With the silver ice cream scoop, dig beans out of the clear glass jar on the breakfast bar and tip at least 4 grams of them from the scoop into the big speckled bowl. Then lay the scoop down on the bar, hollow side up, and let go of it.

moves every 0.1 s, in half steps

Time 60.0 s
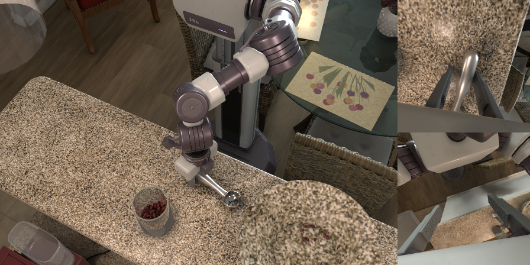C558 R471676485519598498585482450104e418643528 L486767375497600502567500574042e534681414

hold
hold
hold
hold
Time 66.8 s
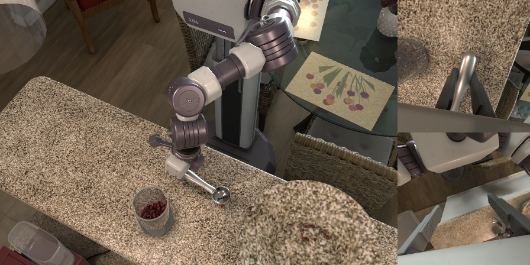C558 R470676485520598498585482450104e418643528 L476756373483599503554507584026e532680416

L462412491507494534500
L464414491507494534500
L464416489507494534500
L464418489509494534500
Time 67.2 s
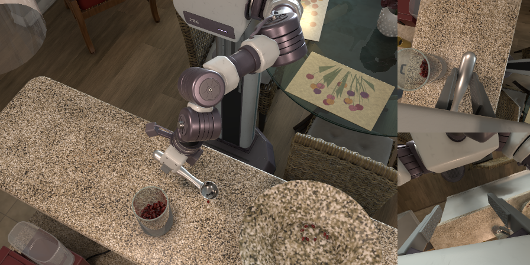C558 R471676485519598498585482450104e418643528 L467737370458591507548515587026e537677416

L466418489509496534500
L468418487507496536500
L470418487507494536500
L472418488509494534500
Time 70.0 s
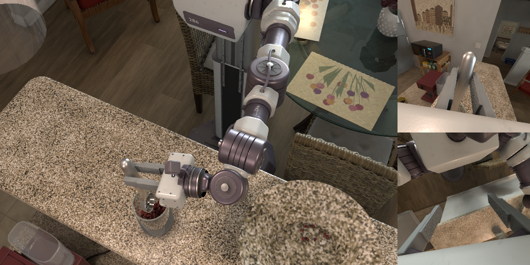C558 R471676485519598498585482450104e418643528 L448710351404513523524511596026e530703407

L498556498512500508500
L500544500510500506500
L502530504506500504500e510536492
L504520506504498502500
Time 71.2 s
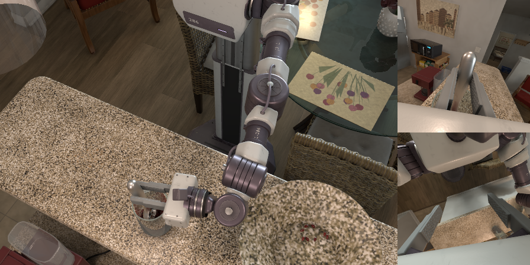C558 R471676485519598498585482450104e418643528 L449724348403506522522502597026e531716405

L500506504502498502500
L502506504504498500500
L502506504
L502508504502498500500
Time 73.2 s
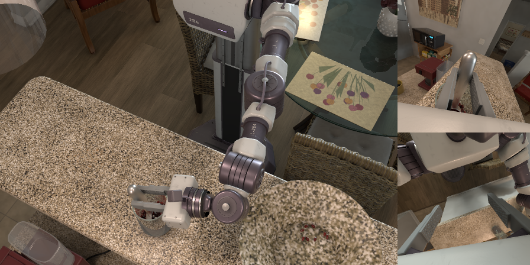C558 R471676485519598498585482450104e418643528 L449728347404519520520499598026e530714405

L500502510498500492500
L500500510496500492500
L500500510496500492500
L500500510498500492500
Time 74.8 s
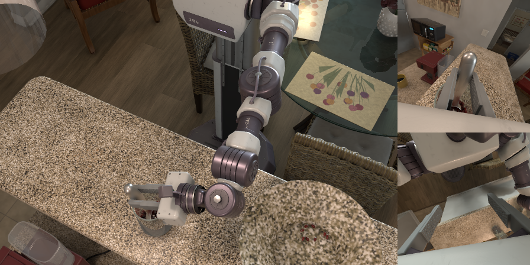C558 R471676485519598498585482450104e418643528 L448729347407530520521500598026e528710406

hold
hold
hold
hold
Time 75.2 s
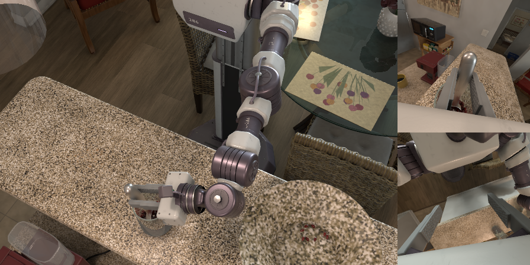C558 R471676485519598498585482450104e418643528 L448729347407530520521500598026e528710406

hold
hold
hold
hold
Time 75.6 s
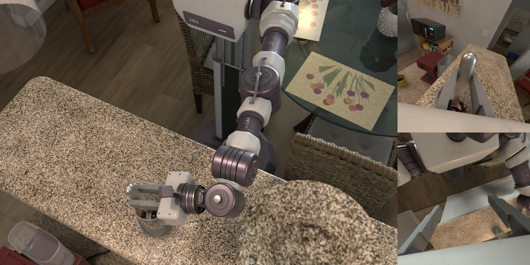C558 R471676485519598498585482450104e418643528 L448729347407530520521500598026e528710406

hold
hold
hold
hold
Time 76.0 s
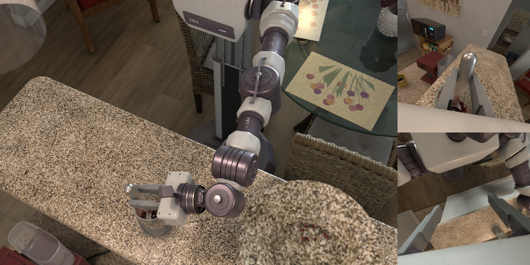C558 R471676485519598498585482450104e418643528 L448729347407530520521500598026e528710406

hold
hold
hold
hold
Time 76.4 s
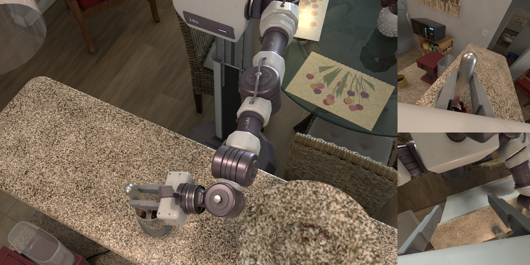C558 R471676485519598498585482450104e418643528 L448729347407530520521500598026e528710406

hold
hold
hold
hold
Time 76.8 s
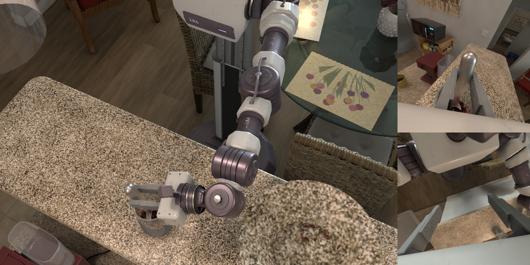C558 R471676485519598498585482450104e418643528 L448729347407530520521500598026e528710406

hold
hold
hold
hold
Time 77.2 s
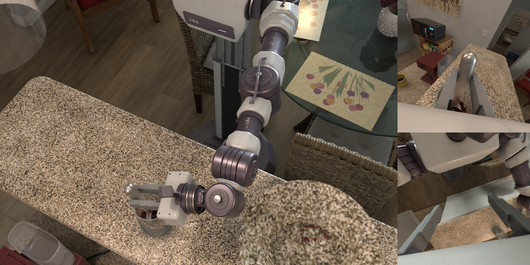C558 R471676485519598498585482450104e418643528 L448729347407530520521500598026e528710406

hold
hold
hold
hold
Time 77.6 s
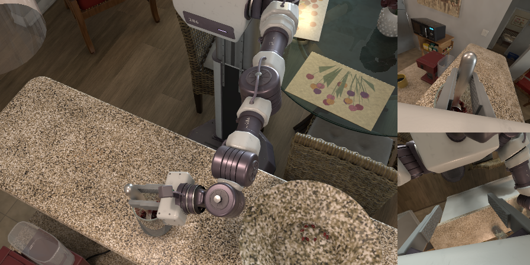C558 R471676485519598498585482450104e418643528 L448729347407530520521500598026e528710406

hold
hold
hold
hold
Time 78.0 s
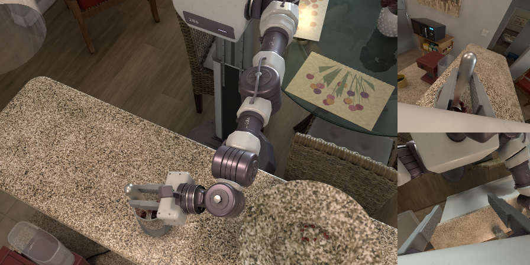C558 R471676485519598498585482450104e418643528 L448729347407530520521500598026e528710406

hold
hold
hold
hold
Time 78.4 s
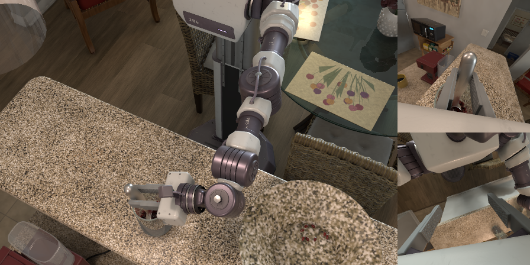C558 R471676485519598498585482450104e418643528 L448729347407530520521500598026e528710406

hold
hold
hold
hold
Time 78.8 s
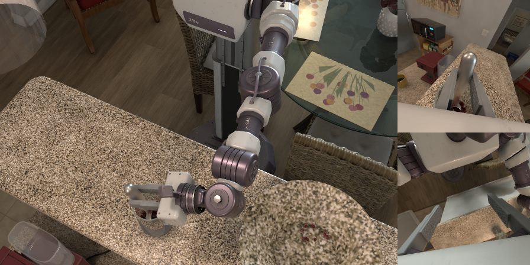C558 R471676485519598498585482450104e418643528 L448729347407530520521500598026e528710406

hold
hold
hold
hold
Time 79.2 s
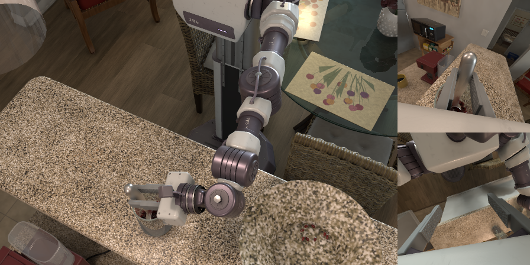C558 R471676485519598498585482450104e418643528 L448729347407530520521500598026e528710406

hold
hold
hold
hold
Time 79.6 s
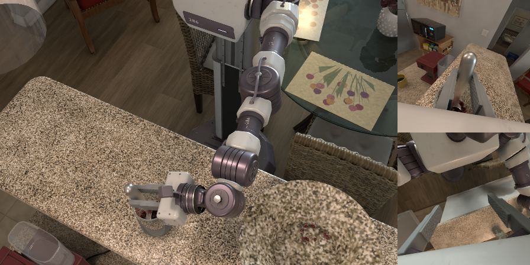C558 R471676485519598498585482450104e418643528 L448729347407530520521500598026e528710406

hold
hold
hold
hold
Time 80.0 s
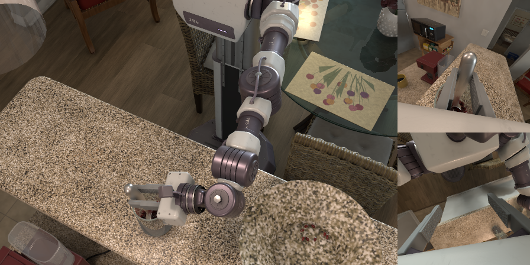C558 R471676485519598498585482450104e418643528 L448729347407530520521500598026e528710406

hold
hold
hold
hold
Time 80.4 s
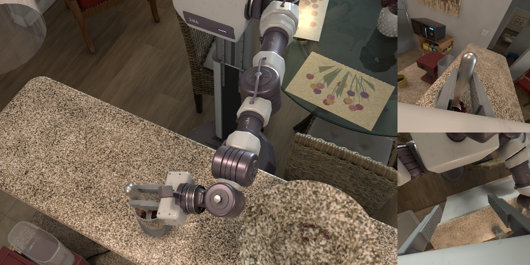C558 R471676485519598498585482450104e418643528 L448729347407530520521500598026e528710406

hold
hold
hold
hold
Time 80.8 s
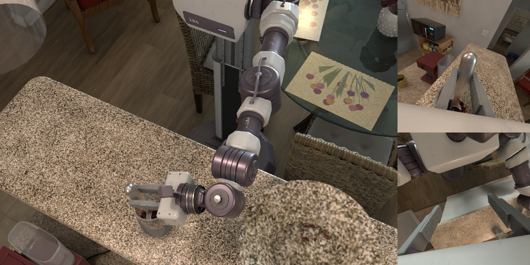C558 R471676485519598498585482450104e418643528 L448729347407530520521500598026e528710406

hold
L502498510498500496500
L500498510498500494500
L500498512498498492500
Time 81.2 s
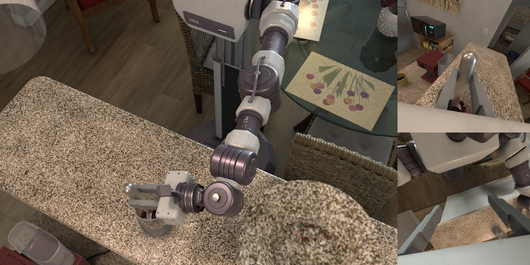C558 R471676485519598498585482450104e418643528 L448729347408533519520500598026e527709406

L500498512496498492500
L500496510496500490500
L500498510498500490500
L498498512498498490500
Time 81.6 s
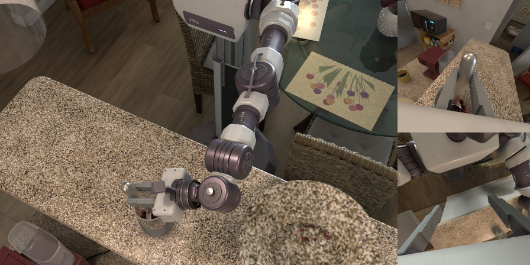C558 R471676485519598498585482450104e418643528 L447729348410539518520500598026e526707407

L500498510498498488500
L500496510496500488500
L498498510496498488500
L498498508496498490500
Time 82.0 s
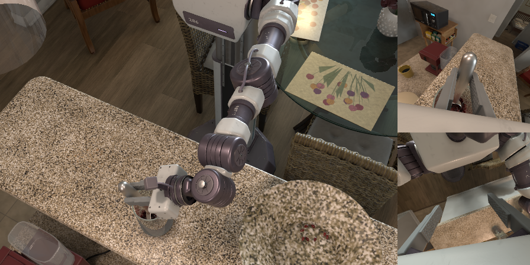C558 R471676485519598498585482450104e418643528 L446729348413547516519501598026e524704408

L500498508498498488500
L500500508498498488500
L498498508496496488500
L498498508496494488500
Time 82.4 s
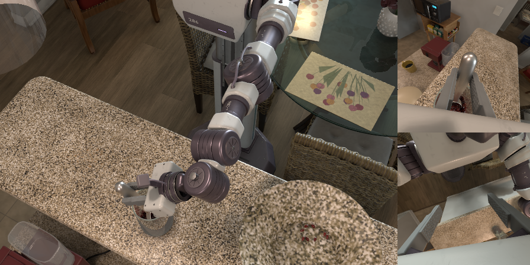C558 R471676485519598498585482450104e418643528 L445729347418555513516501599026e520703410

L498498508496494486500e490490506
L498498508498494486500e492494504
L498498508496494486500e488492506
L496494508494494488500e492484508
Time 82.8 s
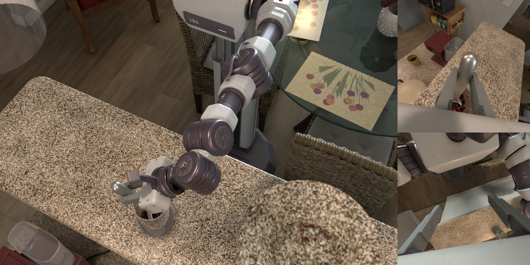C558 R471676485519598498585482450104e418643528 L444729347423564508512502599026e519699411

L496490510494494488500e498478508
L496484512492492488500e498470510
L496480512490492488500
L496474512488492490500
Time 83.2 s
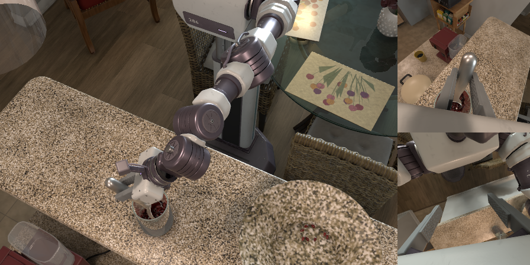C558 R471676485519598498585482450104e418643528 L442725348429570500507507599026e519692414

L496470510488492490500
L494466508490490492500
L488462504492488494500
L484456502492486496500
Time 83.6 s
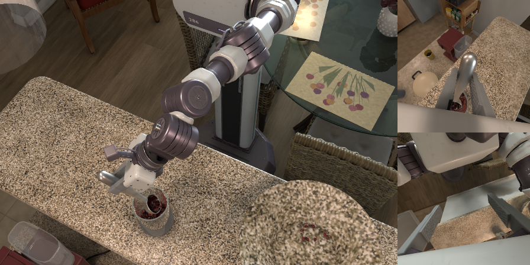C558 R471676485519598498585482450104e418643528 L440718348433574490500514599026e516685418

L480450500492484496500
L486456500492486498500
L490470504494490500500
L498482504498494500500
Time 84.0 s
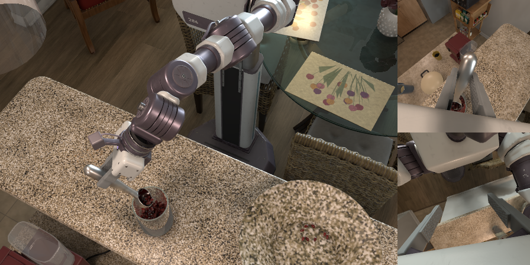C558 R470676485520598498585482450104e418643528 L436710347436574480491518598026e510684422

hold
hold
hold
hold
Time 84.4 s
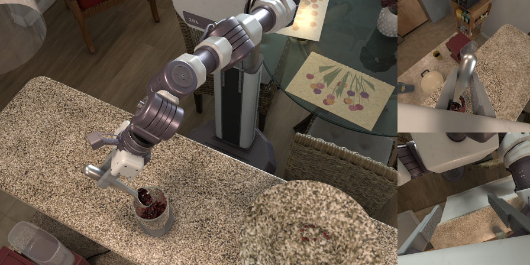C558 R470676485519598498585482450104e418643528 L436709347436574480491518598026e508685422

hold
hold
hold
hold
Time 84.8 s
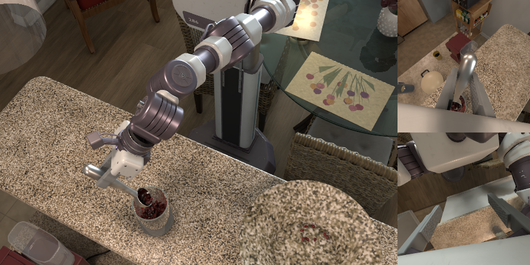C558 R470676485520598498585482450104e418643528 L436709347436574480491518598026e508685422

hold
hold
hold
hold
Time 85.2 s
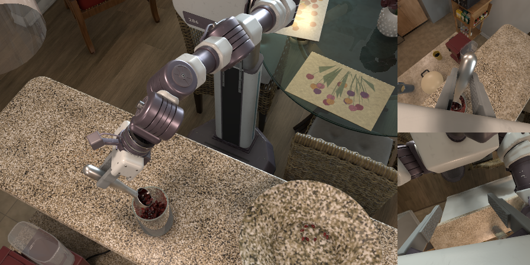C558 R470676485520598498585482450104e418643528 L436709347436574480491518598026e508685422

hold
hold
hold
hold
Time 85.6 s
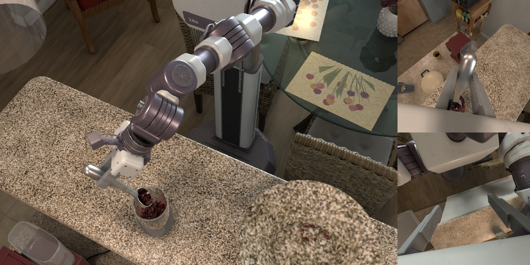C558 R470676485520598498585482450104e418643528 L436709347436574480491518598026e508685422

hold
hold
hold
hold
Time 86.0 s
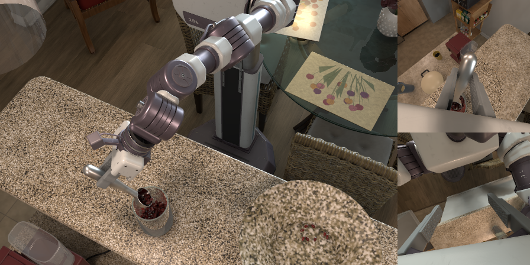C558 R470676485520598498585482450104e418643528 L436709347436574480491518598026e508685422

hold
hold
hold
hold
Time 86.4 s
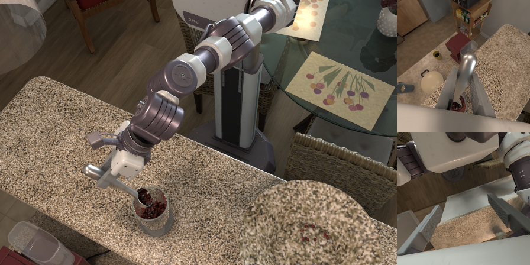C558 R470676485520598498585482450104e418643528 L436709347436574480491518598026e508685422

hold
hold
hold
hold
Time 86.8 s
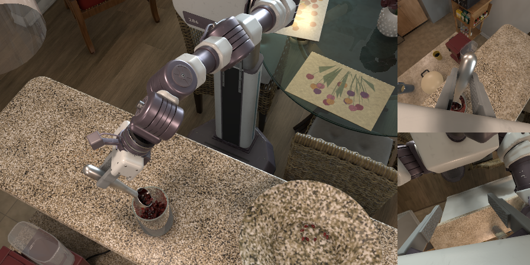C558 R470676485520598498585482450104e418643528 L436709347436574480491518598026e508685422

hold
hold
hold
hold
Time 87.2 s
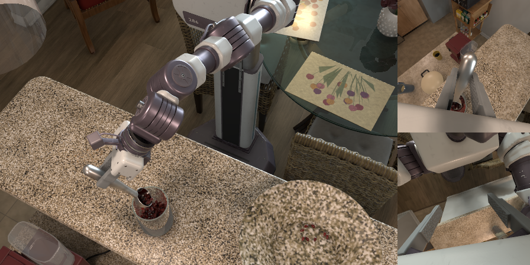C558 R470676485520598498585482450104e418643528 L436709347436574480491518598026e508685422

hold
hold
hold
hold
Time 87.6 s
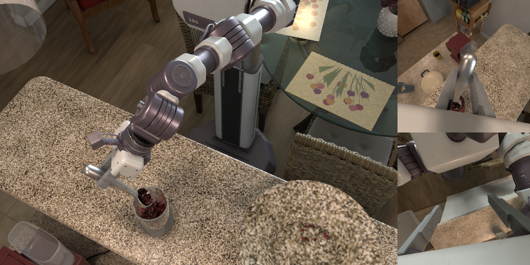C558 R470676485520598498585482450104e418643528 L436709347436574480491518598026e508685422

hold
hold
hold
hold
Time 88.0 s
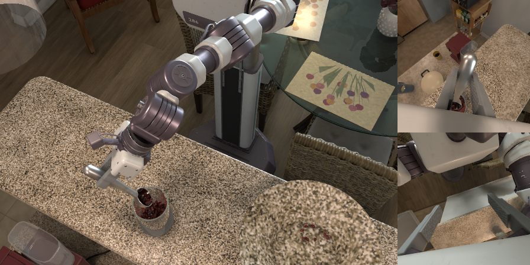C558 R470676485520598498585482450104e418643528 L436709347436574480491518598026e508685422

hold
hold
hold
hold
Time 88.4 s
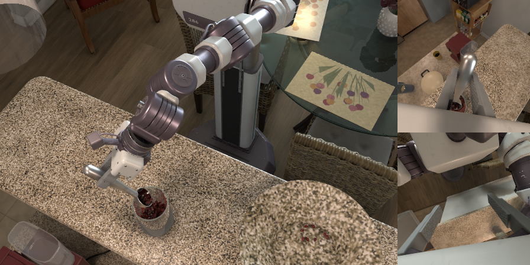C558 R470676485520598498585482450104e418643528 L436709347436574480491518598026e508685422

hold
hold
hold
hold
